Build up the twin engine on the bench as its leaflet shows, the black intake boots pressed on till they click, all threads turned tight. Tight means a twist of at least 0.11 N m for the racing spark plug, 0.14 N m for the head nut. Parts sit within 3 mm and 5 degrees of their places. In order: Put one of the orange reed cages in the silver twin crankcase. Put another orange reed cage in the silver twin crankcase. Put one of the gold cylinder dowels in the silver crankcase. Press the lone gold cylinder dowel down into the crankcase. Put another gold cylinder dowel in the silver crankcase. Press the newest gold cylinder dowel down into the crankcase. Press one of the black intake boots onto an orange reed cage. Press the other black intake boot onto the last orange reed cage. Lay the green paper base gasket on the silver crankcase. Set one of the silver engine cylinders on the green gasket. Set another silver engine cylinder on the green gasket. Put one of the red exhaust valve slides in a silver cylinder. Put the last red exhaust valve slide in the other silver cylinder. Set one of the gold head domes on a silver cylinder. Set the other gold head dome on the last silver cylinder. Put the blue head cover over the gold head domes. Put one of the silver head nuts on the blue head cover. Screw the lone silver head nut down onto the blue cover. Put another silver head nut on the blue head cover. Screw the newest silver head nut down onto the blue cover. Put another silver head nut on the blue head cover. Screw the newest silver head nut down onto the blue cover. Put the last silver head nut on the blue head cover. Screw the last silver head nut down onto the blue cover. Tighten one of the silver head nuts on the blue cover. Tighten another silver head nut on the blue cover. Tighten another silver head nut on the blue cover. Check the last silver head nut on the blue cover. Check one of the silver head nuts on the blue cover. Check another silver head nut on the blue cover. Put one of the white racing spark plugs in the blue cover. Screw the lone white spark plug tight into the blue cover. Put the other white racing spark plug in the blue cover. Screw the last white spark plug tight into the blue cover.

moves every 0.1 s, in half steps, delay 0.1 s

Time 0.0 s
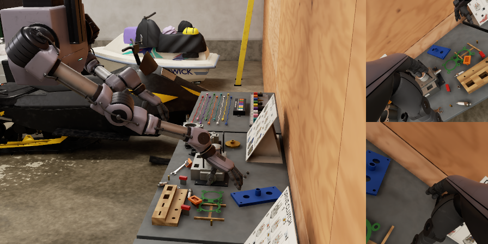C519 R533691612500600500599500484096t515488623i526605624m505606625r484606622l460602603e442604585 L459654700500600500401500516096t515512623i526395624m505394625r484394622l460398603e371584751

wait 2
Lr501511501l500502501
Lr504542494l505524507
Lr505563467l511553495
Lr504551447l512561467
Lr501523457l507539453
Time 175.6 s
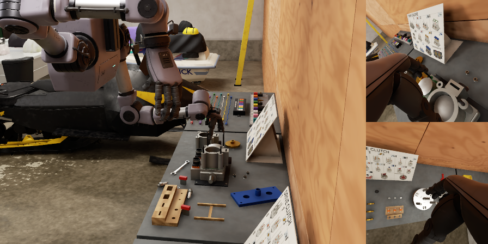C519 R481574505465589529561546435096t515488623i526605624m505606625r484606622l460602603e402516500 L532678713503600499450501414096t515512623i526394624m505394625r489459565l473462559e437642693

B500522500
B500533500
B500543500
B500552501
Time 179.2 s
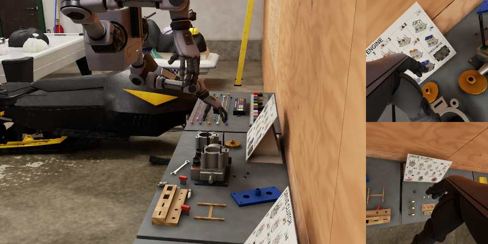C519 R495574587464589529561546436096t515488623i526605624m505606625r484606622l460602603e416516582 L536693804500600499405500533096t515512623i526394624m505394625r489459566l473462559e434629815

L483526515500574500500
L485526515500574502500
L485526513500572502500
L487524511498572500500
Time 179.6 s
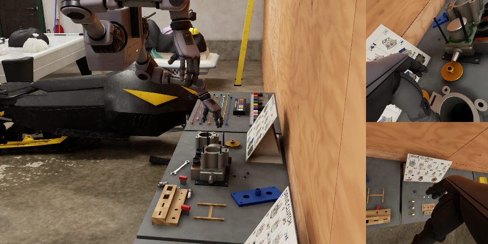C519 R495574587464589529561546436096t515488623i526605624m505606625r484606622l460602603e416516582 L533699807500600500435499576096t515512623i526394624m505394625r489459566l473462559e442624823

L485524513498574500500
L485524513500572500500
L485524511500566502500
L487522509500560502500
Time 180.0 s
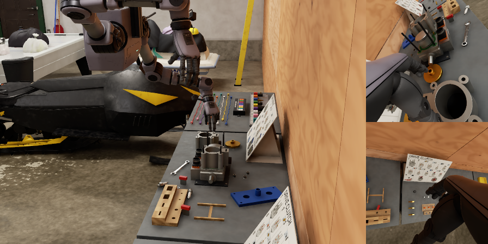C519 R495574587464589529561546436096t515488623i526605624m505606625r484606622l460602603e416516582 L529704809501600500482500598096t515512623i526394624m505394625r489459566l473462559e454625819

L490518507500550502500
L492514505502536502500
L496506502502520500500
L498502502
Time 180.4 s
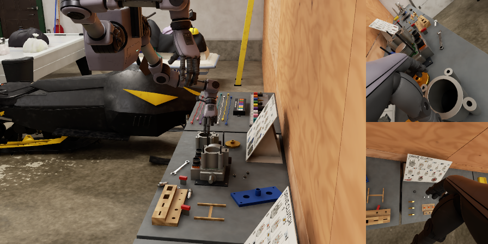C519 R495574587464589529561546436096t515488623i526605624m505606625r484606622l460602603e416516582 L528708811500600500515500599096t515512623i526394624m505394625r489459566l473462559e465626812

L498500502500500502500
hold
hold
hold
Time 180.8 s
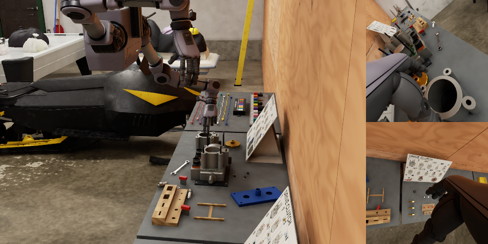C519 R495574587464589529561546436096t515488623i526605624m505606625r484606622l460602603e416516582 L527708811500600500516500599096t515512623i526394624m505394625r489459566l473462559e466626812

hold
hold
hold
L500502500
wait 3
L500514498
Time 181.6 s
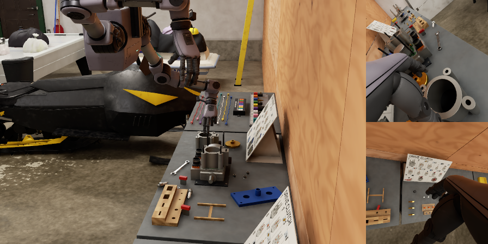C519 R495574587464589529561546436096t515488623i526605624m505606625r484606622l460602603e416516582 L527708811500600500516500599096t515512623i526394624m505394625r489459566l473462559e466626812

L500530498
L500538496500500498500
L498536498t500493502i500502501m500501500
L498532500t500490501i499505501m500505500
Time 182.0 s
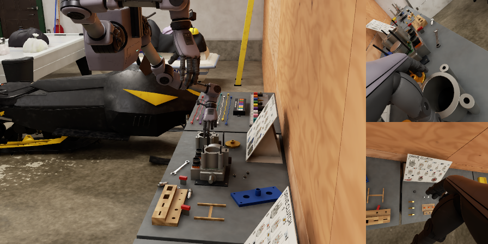C519 R495574587464589529561546436096t515488623i526605624m505606625r484606622l460602603e416516582 L527715811500600500516500599096t516511623i526395624m505394625r489459566l473462559e471627808

L500530500t499488501i499508501m500508500
L502518500t499491500i499509500m500510500
Lt500502500i500500501m500511500
Lt500489501i500505501m500503500
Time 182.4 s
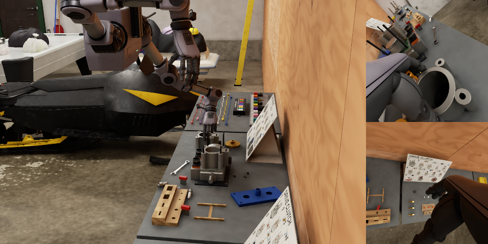C519 R495574587464589529561546436096t515488623i526605624m505606625r484606622l460602603e416516582 L527719811500600500516500599087t515504624i525400625m505403625r489459566l473462559e475626805

Lt502466500i499517503m500510500r500500498l500500498
Lt503445493i498529502m500518499r500500497
Lt504442489i498530501m500523497l500500497
Lt505442488i498532500m500524497r500500497
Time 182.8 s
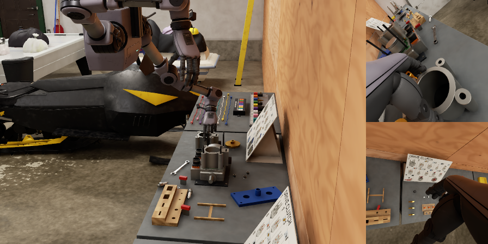C519 R495574587464589529561546436096t515488623i526605624m505606625r484606622l460602603e416516582 L527719811500600500515500599082t513501624i525401625m505406625r489459563l473462557e475626805

Lr500500497l500500498
L500498498l500500498
L502476498t507444488r500499497l500500498
L502450500
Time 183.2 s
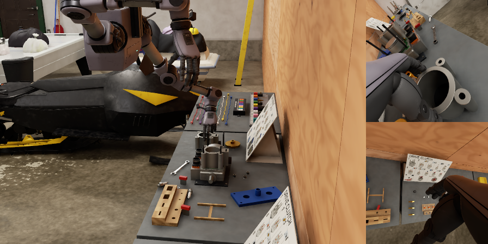C519 R495574587464589529561546436096t515488623i526605624m505606625r484606622l460602603e416516582 L527719811500600500515500599082t513500624i525401625m505406626r489459560l473462555e475626805

L502422504m500525496r500499497l500499498
L504406506
L502400502
L502416500i497534500r500499499l500499498
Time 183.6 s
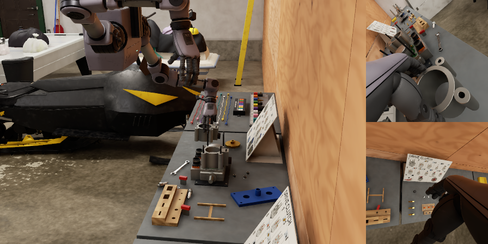C519 R495574587464589529561546436096t515488623i526605624m505606625r484606622l460602603e416516582 L527703810500600500516499599081t514499624i525400625m505405626r488458557l473462553e464626813

L502448500
hold
hold
L502496502
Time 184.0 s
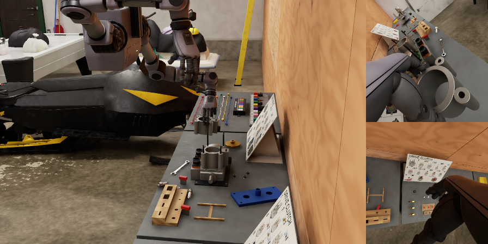C519 R495574587464589529561546436096t515488623i526605624m505606625r484606622l460602603e416516582 L527695810500600500516500599081t514499624i525400625m505406626r488457556l472461551e459623820

B500499500
B504492500
B511480500
B519467500
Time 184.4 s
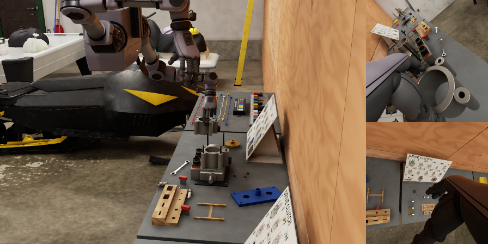C519 R496574584464589529561546436096t515488623i526605624m505606625r484606622l460602603e417516578 L528695807500600500516500599081t514499624i525400625m505406626r488457556l472461551e460623816

B524457500
B527451500
B528449500
B526453500
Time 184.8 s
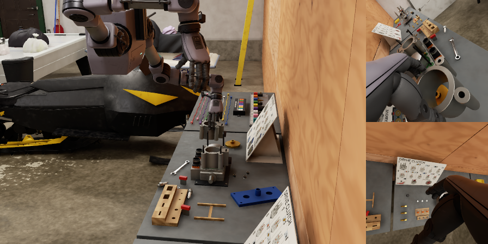C519 R503574565464589529561546436096t515488623i526605624m505606625r484606622l460602603e423516563 L535695788500600500516500599081t514499624i525400625m505406626r488457556l472461551e466623801

B522461500
Lt507445488l500499500 B515473500
B508486500
hold
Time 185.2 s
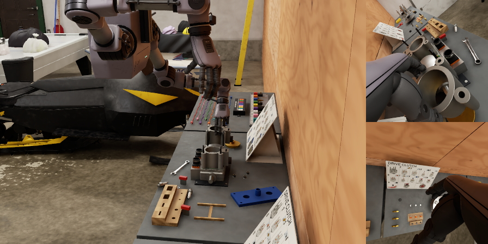C519 R509573548464589529561546436096t515488623i526605624m505606625r484606622l460602603e429516545 L541695771500600500516500599081t515499624i525400625m505406626r488457556l472460551e473623782

hold
hold
L502494500
hold
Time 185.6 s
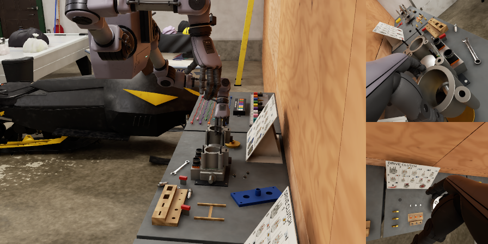C519 R509574549464589529561546436096t515488623i526605624m505606625r484606622l460602603e430516544 L541695772500600500516500599081t516499625i525400625m505406626r488457556l472460551e473623782

hold
L502466502
L502434502
L502402504
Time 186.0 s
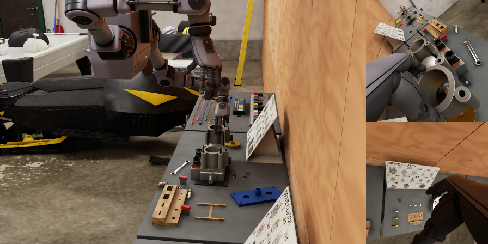C519 R509574549464589529561546436096t515488623i526605624m505606625r484606622l460602603e430516544 L541692772500600500516500599081t516499625i525400625m505406626r488457556l472460551e472622783

L500386500
L499380484
L495384464
L491416440
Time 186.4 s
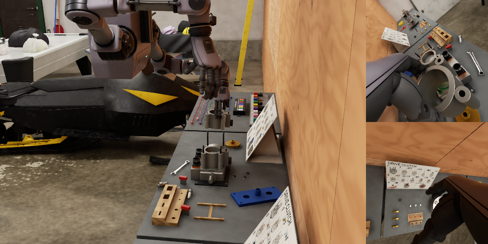C519 R509574549464589529561546436096t515488623i526605624m505606625r484606622l460602603e430516544 L540669770501600501516499599081t516499625i525400625m505406626r488457556l472460551e469610796

L488446425t504445488
L491474429
L493490436
L490504427
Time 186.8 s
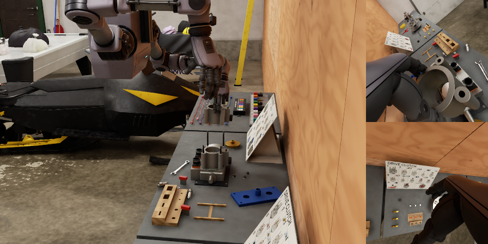C519 R509574549464589529561546436096t515488623i526605624m505606625r484606622l460602603e430516544 L538660754500600500516500599081t515499624i525400625m505406625r488457556l472460551e467609797

L488514417
L491530436
L498538472
L502524498
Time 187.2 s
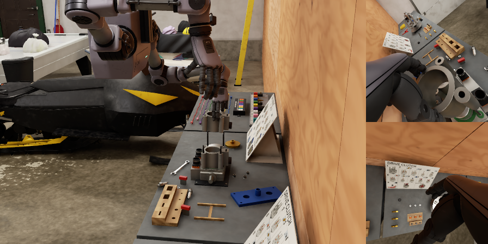C519 R509574548464589529561546435096t515488623i526605624m505606625r484606622l460602603e430516544 L536666741500600500516500599081t515499624i525400625m505406625r488457556l472460551e465622785

L502506500
hold
hold
hold
hold
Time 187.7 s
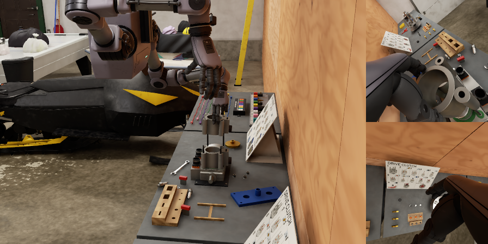C519 R509574549464589529561546436096t515488623i526605624m505606625r484606622l460602603e430516544 L536669741500600500516500599081t515499624i525400625m505406625r488457556l472460551e465625782

hold
L502492504
hold
hold
Li497535500
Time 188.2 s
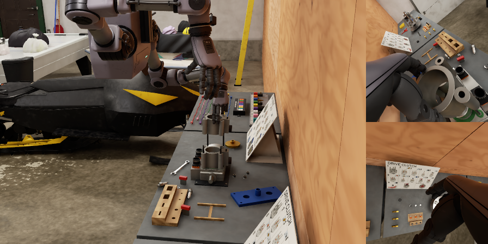C519 R509574549464589529561546436096t515488623i526605624m505606625r484606622l460602603e430516544 L536668741500600500516500599081t515499624i525400625m505406625r488457556l472460551e465624782

hold
L504494502
L512500501502498504500
L518506501502498506500
L514506499
L506502500
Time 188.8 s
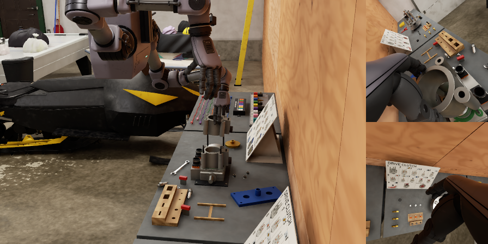C519 R509574549464589529561546436096t515488623i526605624m505606625r484606622l460602603e430516544 L538670741498600501515499599081t515499624i525400625m505406625r488457556l472460551e467626779

L500502502
L500502502
L498500502500498496500
L494498500499500490500
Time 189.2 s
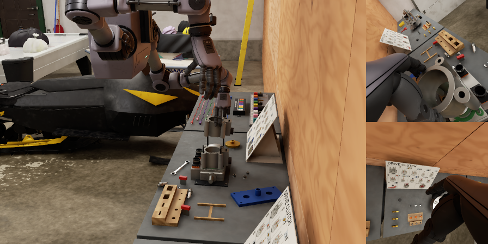C519 R509574549464589529561546436096t515488623i526605624m505606625r484606622l460602603e430516544 L538672741498600501515499599081t514499624i525400625m505406625r488457556l472460551e467627777

L492496503499500488500
L494496502497500490500
L496500502498500494500t507446488
L498502500500500496500
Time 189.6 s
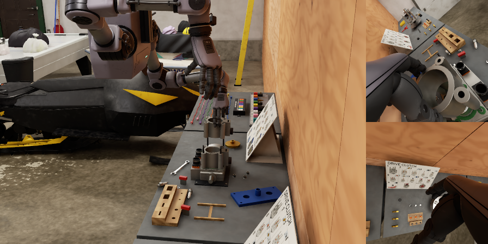C519 R509574549464589529561546436096t515488623i526605624m505606625r484606622l460602603e430516544 L537673742505600500514499599081t514499624i525400625m505406625r488457556l472460551e462626781

L500504500
L502502502t505447489m500524496
L502500502t505449491i497534501m500522497
Lt504451491i497533501m500521497
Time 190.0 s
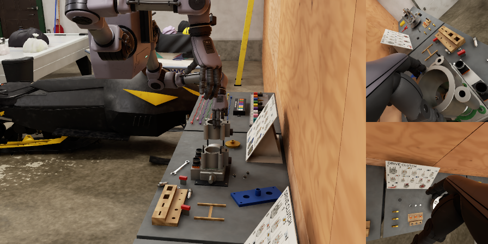C519 R509574549464589529561546436096t515488623i526605624m505606625r484606622l460602603e430516544 L536675742506600500514499599081t516499624i525400625m505406625r488457556l472460551e462626780

Lt504452492i497532501
Lt504453492
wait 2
L500516502
L500538502t504454493i497531501m500520498
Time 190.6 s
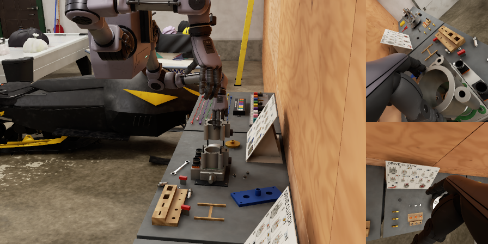C519 R509574549464589529561546436096t515488623i526605624m505606625r484606622l460602603e430516544 L536675742506600500514499599081t515500624i525400625m505406625r488457556l472460551e462626780

L500552500
L502548500
L502538500
L500528502
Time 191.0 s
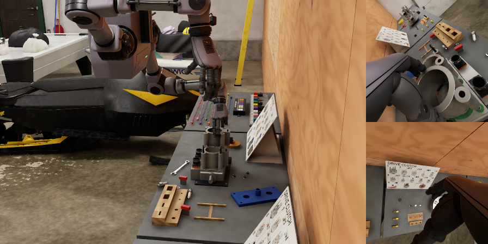C519 R509574549464589529561546436096t515488623i526605624m505606625r484606622l460602603e430516544 L536687742506600500514499599082t515500624i525400625m505406626r488457556l472460551e461631773

L502530502
L502536502
L500532500
L500524502
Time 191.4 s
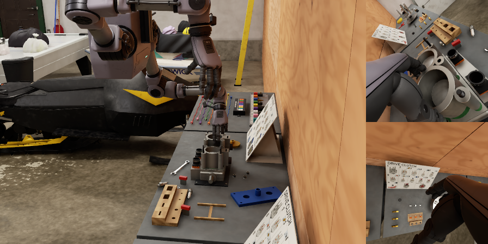C519 R509574549464589529561546436096t515488623i526605624m505606625r484606622l460602603e430516544 L536696742506600500514499599082t515500624i525400625m505406626r488457556l472460551e462633769

L502520502
L502518502
L500508500
hold
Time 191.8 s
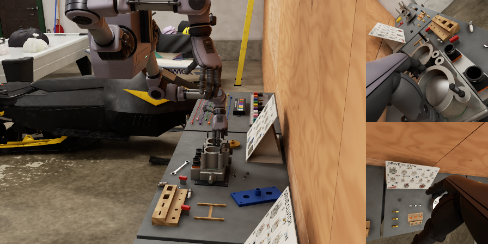C519 R509574549464589529561546436096t515488623i526605624m505606625r484606622l460602603e430516544 L536701742506600500514499599082t515500624i525400625m505406626r488457556l472460551e462635765

hold
L500502500t502464497i498524502m500515499
Lt501488501i499508502m500505500
Lt500501500i500499500m500499500
hold
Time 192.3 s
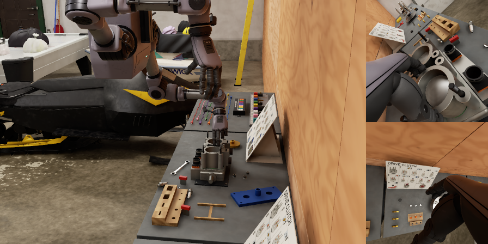C519 R509574549464589529561546436096t515488623i526605624m505606625r484606622l460602603e430516544 L536701742506600499514500599083t515500624i525400625m505406626r488457556l472460551e462635765

Lm500499500
Lt500499500i500499500m500499500
Lt500502500i500498500m500497500
Lt500507499i500498500m500493500r500501503l500501502
Lt500508499i500497500m500493500r500502506l500501504
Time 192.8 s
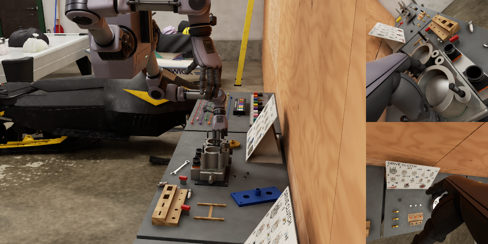C519 R509574549464589529561546436096t515488623i526605624m505606625r484606622l460602603e430516544 L537701742506600500514499599089t515504624i526395624m505402626r488457556l472460551e462635765

Lt500505500m500496500r500503507l500501504
Lt500501501i500499499m500501500r500501505l500501505
Lt500498501r500500504l500501504
Lm500501500l500501504
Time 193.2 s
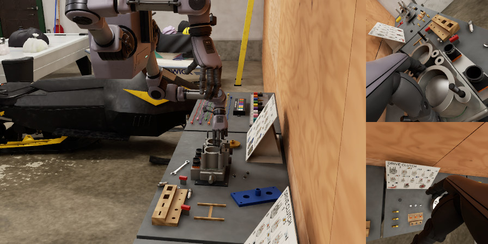C519 R509574549464589529561546436096t515488623i526605624m505606625r484606622l460602603e430516544 L536701741506600500514499599096t515510624i526394624m505398626r489460564l473461556e462635765

Li500500501r500500502
hold
Li500501501
hold
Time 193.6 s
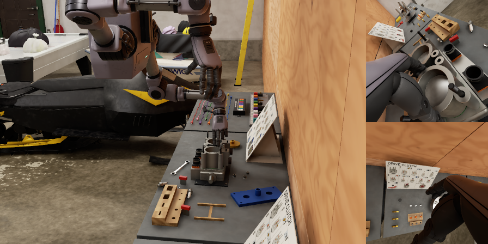C519 R509574549464589529561546436096t515488623i526605624m505606625r484606622l460602603e430516544 L536701741506600500514499599096t515508624i526394624m505398626r489460566l473462559e462635765

hold
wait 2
L502480502
L502460502500502500500t500498500i500503501m500501500
L500442502500508502500t500495500i500502501m500505500
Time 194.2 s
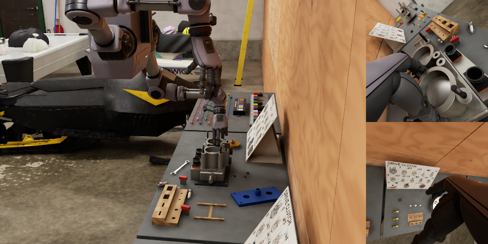C519 R509574549464589529561546436096t515488623i526605624m505606625r484606622l460602603e430516544 L537698742506600500514499599096t515508624i526395624m505398626r489460566l473462559e462635766

L500436500500512504500t500492500m500508500
L502436500500516504500t500490500m500510500
L502450502500516504500t500489500m500511500
L500470500t500489500m500511500
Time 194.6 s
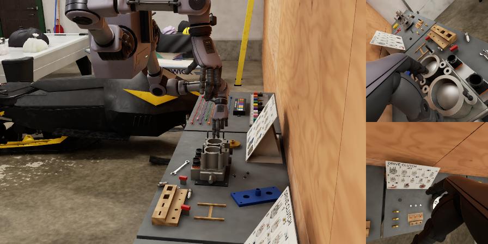C519 R509574549464589529561546436096t515488623i526605624m505606625r484606622l460602603e430516544 L537685742504600500524499597080t515498625i526398626m505408626r489460566l473462559e464632771

Lt500489500m500511500
Lt500489500m500511500
Lt500489500m500511500
Lt500491500m500506500
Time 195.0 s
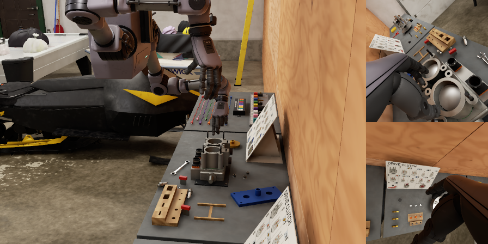C519 R509574549464589529561546436096t515488623i526605624m505606625r484606622l460602603e430516544 L537683742503600500526499597060t515485625i526398626m505421626r489460566l473462559e465631772

Lt500493500m500505500
Lt500499500m500504500
L500500498t500498500
Lt500491498i500505502m500506498r500500499l500500499
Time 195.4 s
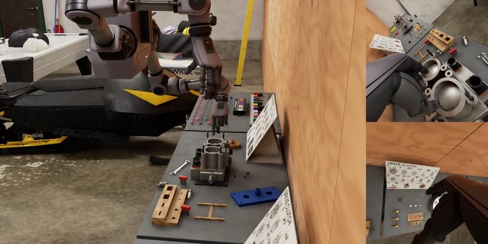C519 R509574549464589529561546436096t515488623i526605624m505606625r484606622l460602603e430516544 L537683742503600500526499597050t515478625i526398626m505429626r489460566l473462559e465631772

Lt500501500i500499500m500501500r500501500l500501500
Lt500501500i500502500m500499500
Li500504499r500500501l500500501
Li499508499
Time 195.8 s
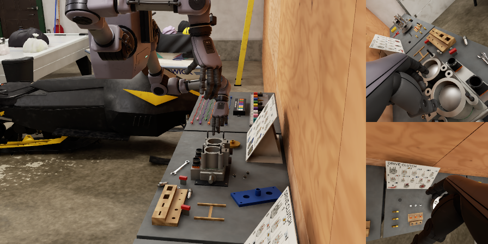C519 R509574549464589529561546436096t515488623i526605624m505606625r484606622l460602603e430516544 L537683741503600500526499597046t515476624i525400626m505430625r489460566l473463559e465631771

Li499510499
Li499510500 B499495500
Li499510500 B497483500
L498502496i499510500 B495467500
